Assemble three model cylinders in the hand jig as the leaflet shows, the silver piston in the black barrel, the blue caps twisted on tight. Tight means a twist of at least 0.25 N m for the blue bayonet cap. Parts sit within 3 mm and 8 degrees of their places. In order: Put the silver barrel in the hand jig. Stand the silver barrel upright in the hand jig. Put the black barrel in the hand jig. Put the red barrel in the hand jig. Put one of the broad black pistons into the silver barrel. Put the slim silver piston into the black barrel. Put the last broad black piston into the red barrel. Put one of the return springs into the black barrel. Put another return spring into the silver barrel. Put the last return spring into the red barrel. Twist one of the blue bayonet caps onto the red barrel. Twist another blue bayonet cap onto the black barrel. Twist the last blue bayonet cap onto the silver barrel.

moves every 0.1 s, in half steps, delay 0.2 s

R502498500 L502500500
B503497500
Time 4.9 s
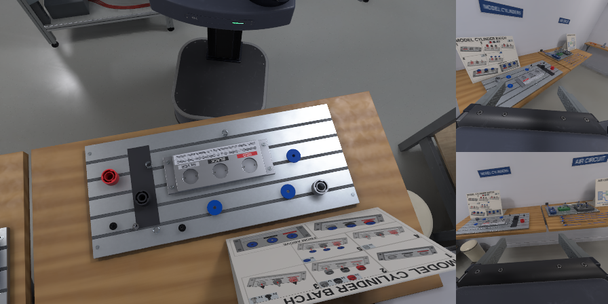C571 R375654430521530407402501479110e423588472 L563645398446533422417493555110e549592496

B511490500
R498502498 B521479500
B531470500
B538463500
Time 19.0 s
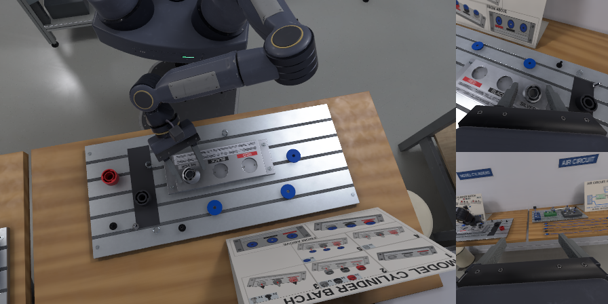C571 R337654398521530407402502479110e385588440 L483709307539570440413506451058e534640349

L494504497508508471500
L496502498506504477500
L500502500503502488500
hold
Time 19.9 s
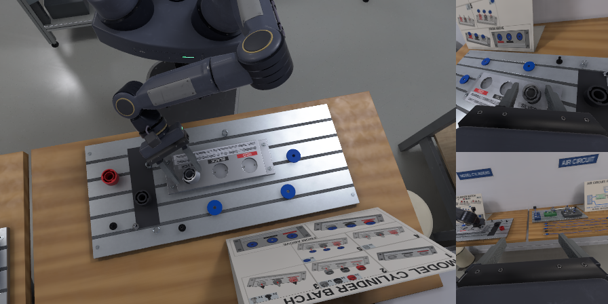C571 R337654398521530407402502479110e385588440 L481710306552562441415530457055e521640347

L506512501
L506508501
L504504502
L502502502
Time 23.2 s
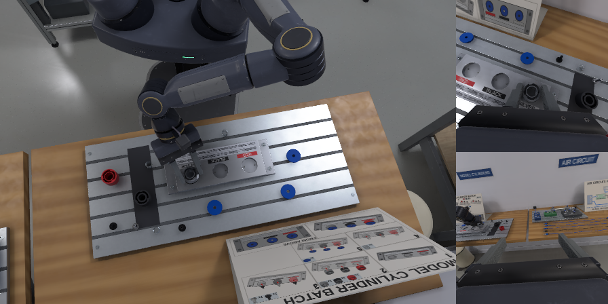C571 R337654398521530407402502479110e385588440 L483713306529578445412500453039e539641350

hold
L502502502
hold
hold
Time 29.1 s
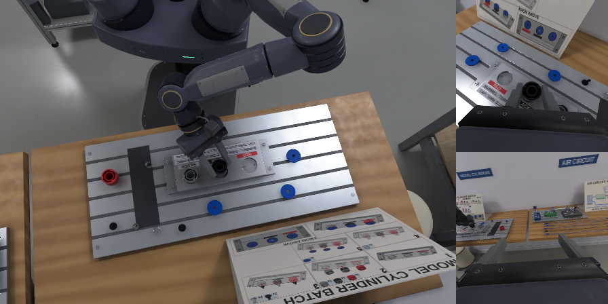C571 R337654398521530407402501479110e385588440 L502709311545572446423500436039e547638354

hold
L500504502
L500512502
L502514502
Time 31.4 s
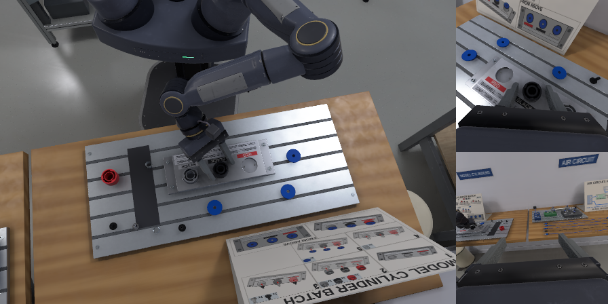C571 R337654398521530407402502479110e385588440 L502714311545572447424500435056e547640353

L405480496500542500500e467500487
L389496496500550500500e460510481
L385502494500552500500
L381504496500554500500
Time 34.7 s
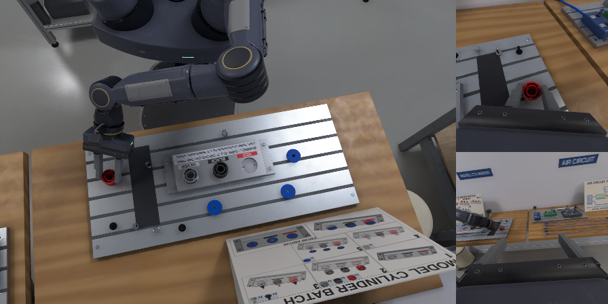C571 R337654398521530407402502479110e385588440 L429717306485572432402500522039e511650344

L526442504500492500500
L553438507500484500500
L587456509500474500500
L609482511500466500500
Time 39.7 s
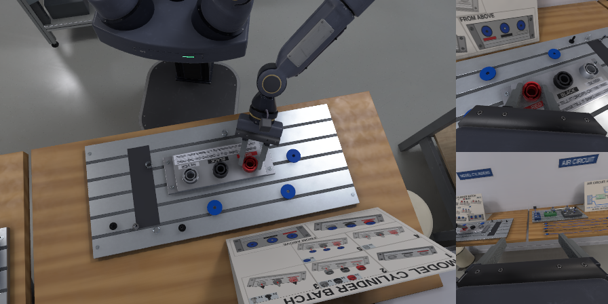C571 R337654398521530407402502479110e385588440 L520714315484572432403500523039e579624392

hold
L500500502500500500517
hold
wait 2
L500498502
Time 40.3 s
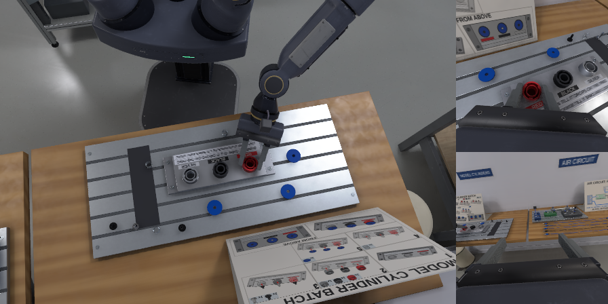C571 R337654398521530407402501479110e385588440 L520714315482572433404500526041e579624392

hold
hold
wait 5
L498480500
L492462497500500500497
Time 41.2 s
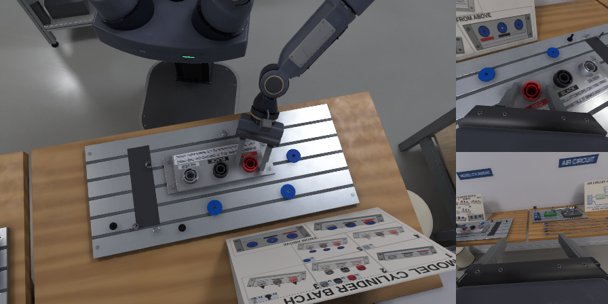C571 R337654398521530407402501479110e385588440 L520714315482572433404500526056e579624392

L465456487
L440464475498502500500
L416480463498502500497
L404496458500502500494
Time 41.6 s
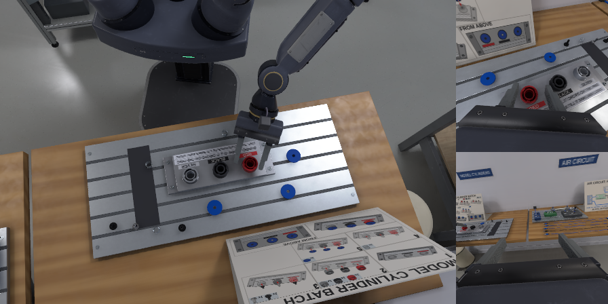C571 R338654398521530407402501479110e385588440 L517708313481572433404500527053e574617393

L394502455500502500500e458544407
L398502457498502500496e454544414
L398502459e443542419
L398502459498502500497
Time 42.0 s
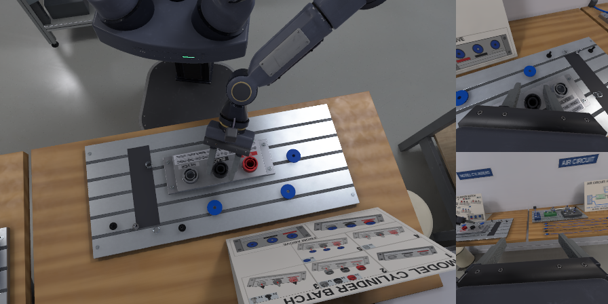C571 R337654398521530407402501479110e385588440 L501706306480572433404500528047e566622377

L398502457498502500500
L398500457498502500496
L398500457496502502500
L400502456496502502497
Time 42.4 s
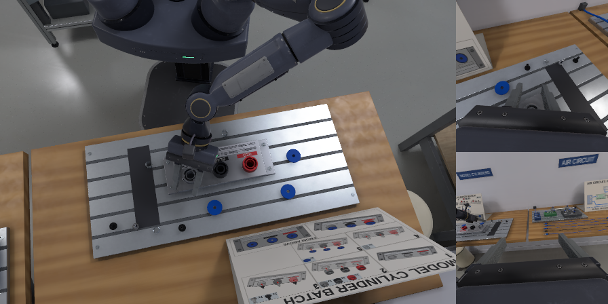C571 R337654398521530407402502479110e385588440 L476707295480571433404500529040e553630361

L400502456
L398500457498502500497e413538463
L404500460
L419500465498502500500
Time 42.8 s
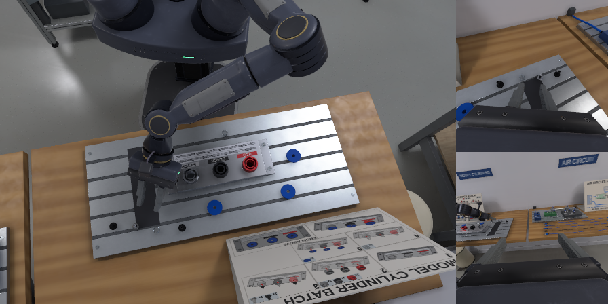C571 R337654398521530407402502479110e385588440 L457708287478570432405500530033e535636351

L435498471
L454498478
L477498490
L494498499498500502500
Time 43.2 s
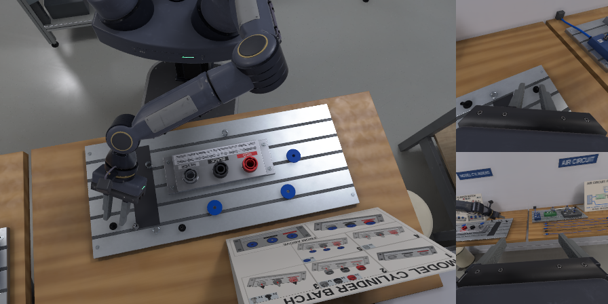C571 R337654398521530407402502479110e385588440 L436709278478570432405501531030e518643346

L502498502
hold
hold
hold
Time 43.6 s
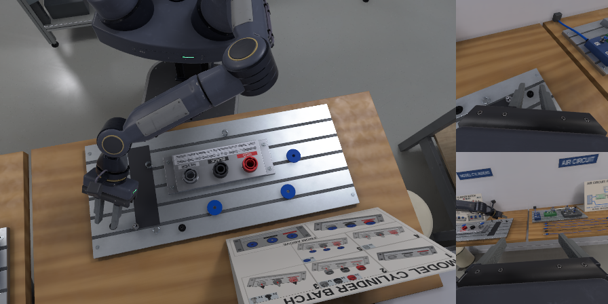C571 R337654398521530407402502479110e385588440 L433709276477569431405500531030e515644345

L504498502
hold
L504496500
hold
hold
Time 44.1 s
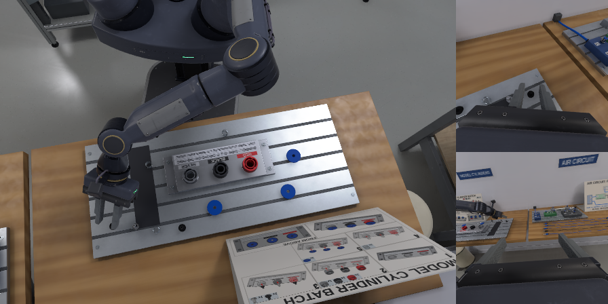C571 R337654398521530407402502479110e385588440 L433709276477569431405500531030e515644345

hold
L500512498500504500500
L499524494500506500500
L501528494500506500500
L500524498
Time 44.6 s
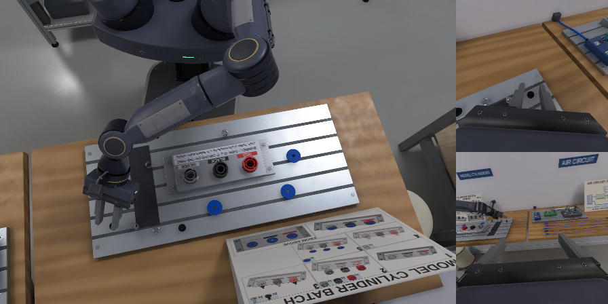C571 R337654398521530407402502479110e385588440 L433710275476569432406500533030e515645345

L500520502
L500514502500500500470
L502506502500496500500
L504502502500494500500
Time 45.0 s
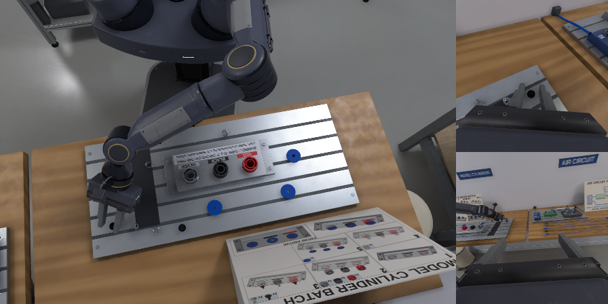C571 R337654398521530407402502479110e385588440 L433715275475569432406500535030e515648344

L502498502
L502498502500498500500
hold
L502498502
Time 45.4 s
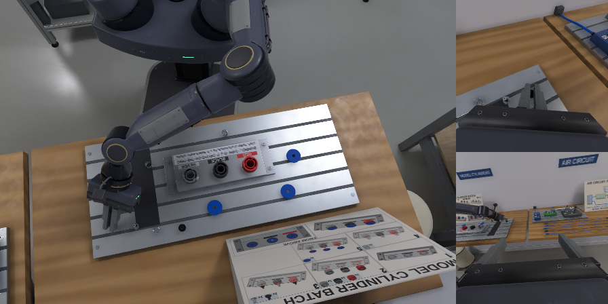C571 R337654398521530407402502479110e385588440 L433716275477569432405500532006e514649344

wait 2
L502482502
L504464504
L513448509502498500500
L526442518504498500500
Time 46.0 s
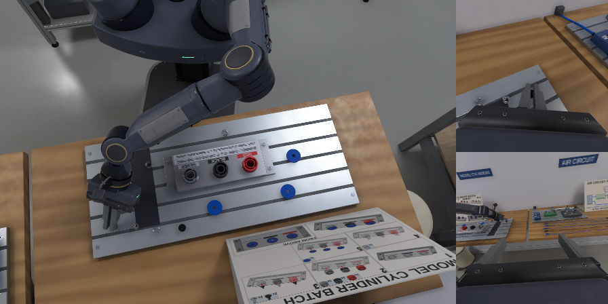C571 R337654398521530407402502479110e385588440 L433715275477569432405500532006e514648344

L553454532508496497500
L576476548514494495500e564464517
L587492555516492495500
L591498556516492497500
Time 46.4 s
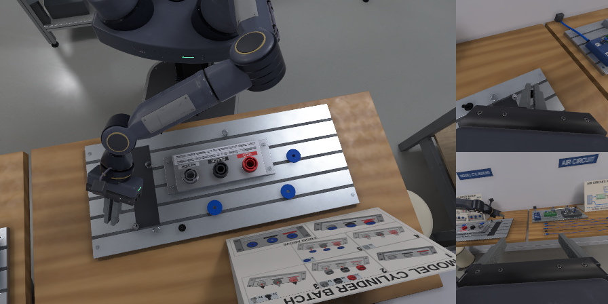C571 R337654398521530407402502479110e385588440 L438705278479571433405500531006e520640347

L589502556516492497500
L589502556518492494500
L587502557518494494500
L587500555516494497500
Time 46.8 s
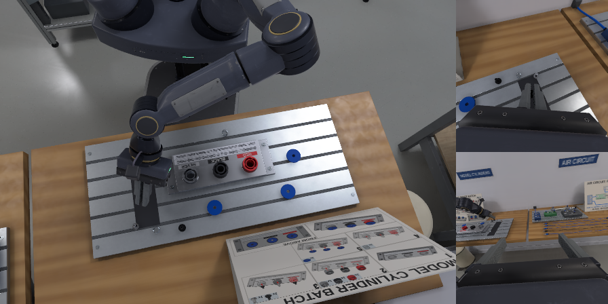C571 R337654398521530407402502479110e385588440 L456704290484579440403500525006e535633352

L581502551516494497500e559480537
L568504544514494497500e549486532
L549508530510496499500
L532510519506496499500
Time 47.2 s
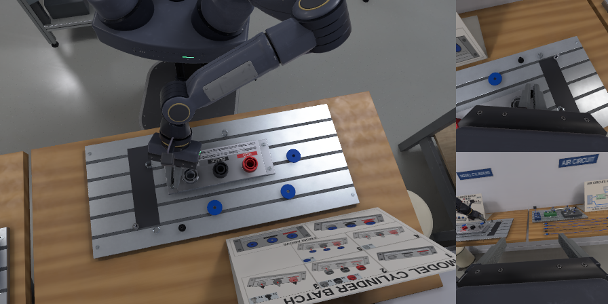C571 R337654398521530407402502479110e385588440 L474704301489585449402500521006e547627360

L517508511
hold
hold
hold
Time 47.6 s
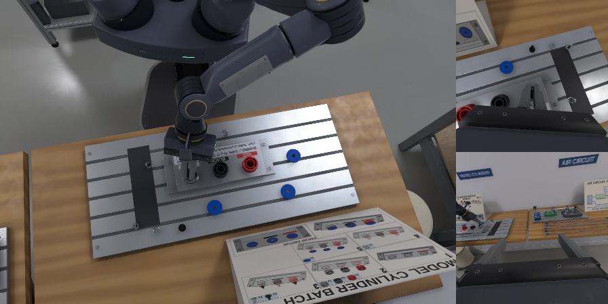C571 R337654398521530407402502479110e385588440 L481706305491588453402500518006e552625363

hold
hold
L500500502
hold
L500498502
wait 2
L500506500
L500512500
L500510500
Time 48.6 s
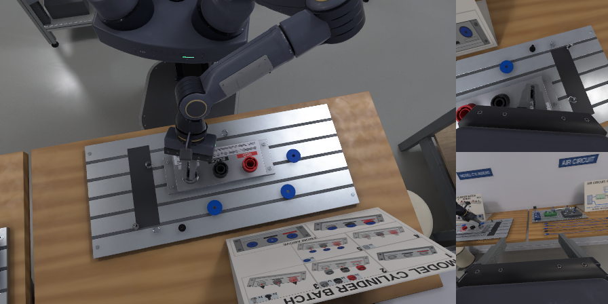C571 R337654398521530407402502479110e385588440 L481706305491588453402500518006e552625363

L500506500
L500504500496500500500
L502504502490500501500
L504504504480500504500
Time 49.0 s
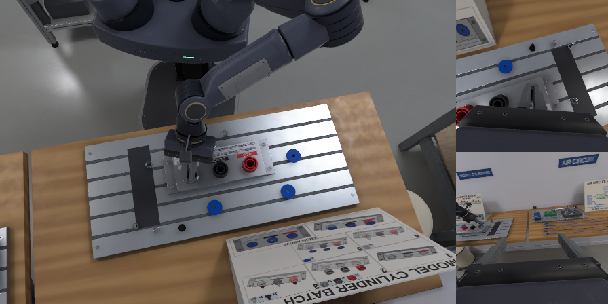C571 R337654398521530407402502479110e385588440 L481709305491588453402500518006e552627362

L505504508468500507500
L503506510462500507500
L501506510464500507500
L501504506478500504500
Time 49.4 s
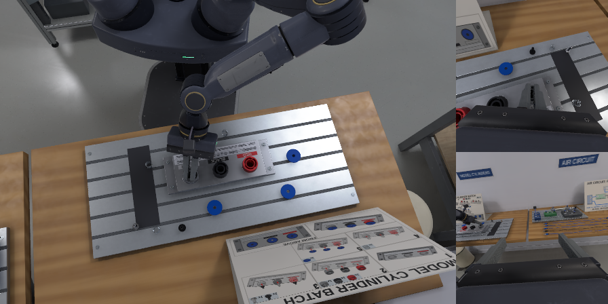C571 R337654398521530407402502479110e385588440 L481710306489578439402500518006e553626363

hold
L502498502498500500500
hold
hold
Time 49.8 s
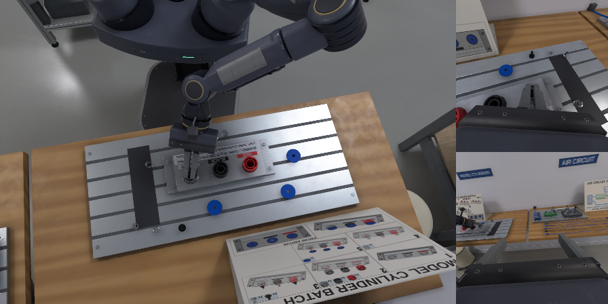C571 R337654398521530407402502479110e385588440 L481711306487569429402500518006e554629362

L500498502500500500510
L500498502500500500508
hold
L502498502
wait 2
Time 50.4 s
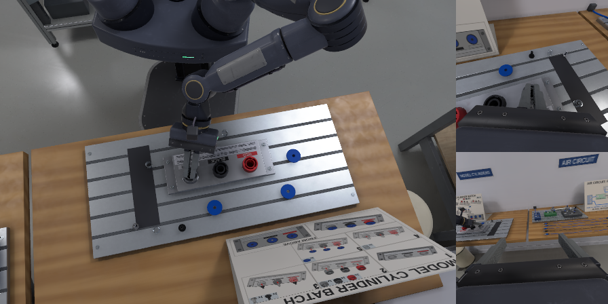C571 R337654398521530407402502479110e385588440 L481711307487569429402500518012e554630362

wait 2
L496484496
L487472489500500500504
L468474473500502500500
L448486454500504500507e463516471
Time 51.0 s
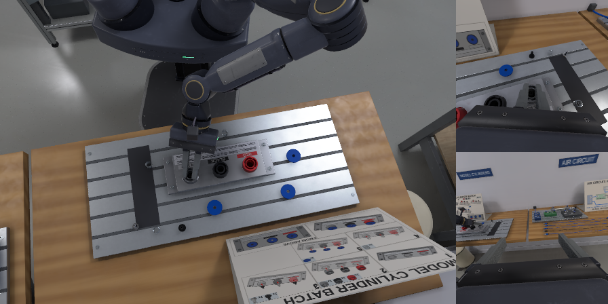C571 R337654398521530407402502479110e385588440 L481711306487569429402500518014e554629362

L433498440500504500500
L424504434500504500503
L422506433502504500500
L424504434500504500503
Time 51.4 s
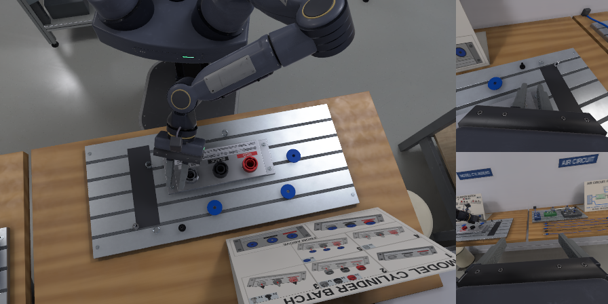C571 R337654398521530407402502479110e385588440 L471707297486569430402500520021e547631357

L431504440500504500500
L439504447500504500500
L454502458
L469500471
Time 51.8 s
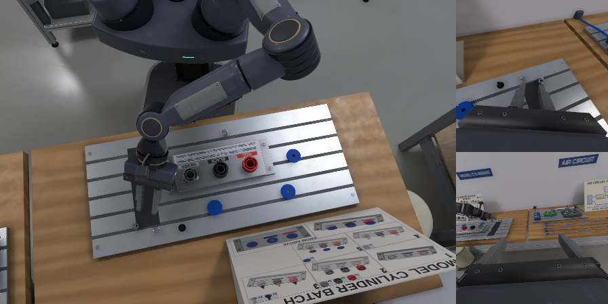C571 R337654398521530407402502479110e385588440 L457708284484570430403500523027e532637350

L485498485
hold
hold
hold
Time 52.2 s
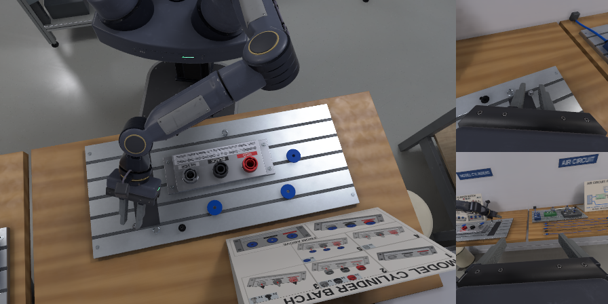C571 R337654398521530407402502479110e385588440 L447709276483571431403500524027e524641347

hold
hold
L504498502500502500500
hold
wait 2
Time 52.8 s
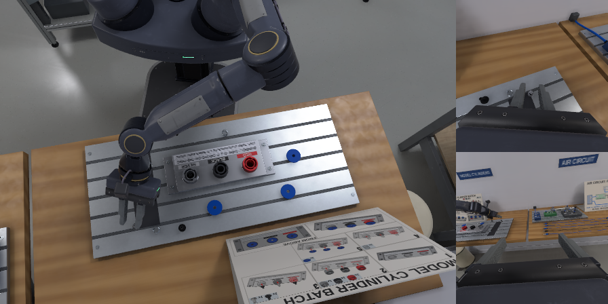C571 R337654398521530407402502479110e385588440 L447709276483570431403500524027e525641347

L500510496500502500500
L499522494500506500500
L499528494
L502526498
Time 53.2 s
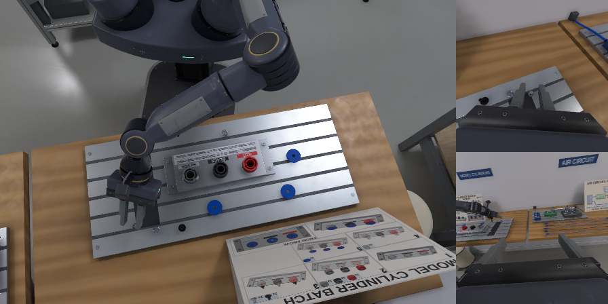C571 R337654398521530407402502479110e385588440 L447710275482570431403501526027e525641347

L502520500500502502500
L502514502500500502473
L502508502500496500500
L502502502500494500500
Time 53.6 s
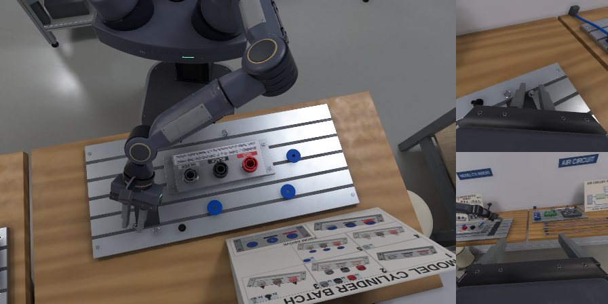C571 R337654398521530407402502479110e385588440 L447715274480570432404500528027e525645346

L502498502
L502498502498498500500
hold
hold
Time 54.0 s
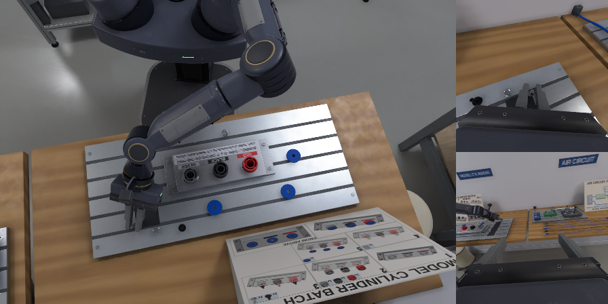C571 R337654398521530407402502479110e385588440 L447716275482570431403500525008e524646346

hold
hold
L502480502
L504460504502500500500e508484505
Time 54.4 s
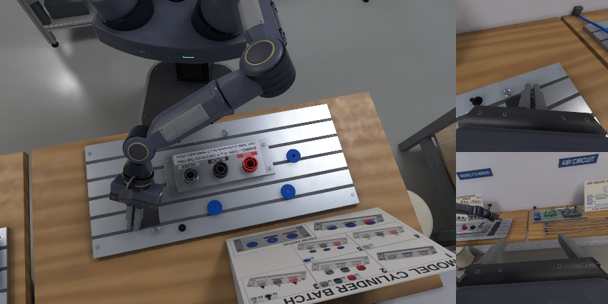C571 R337654398521530407402502479110e385588440 L447716275482570431403500525006e524646345

L517444513504498500500
L536442523506496499500
L564456541510492497500
L585480555514490497500
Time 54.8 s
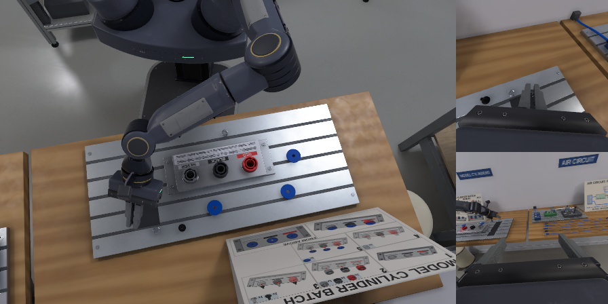C571 R337654398521530407402502479110e385588440 L449708276483571432403500524006e526642347

L594498560516490497500
L598500562516488497500
L596502562516488499500e568470540
L598502562516488499500e568472546
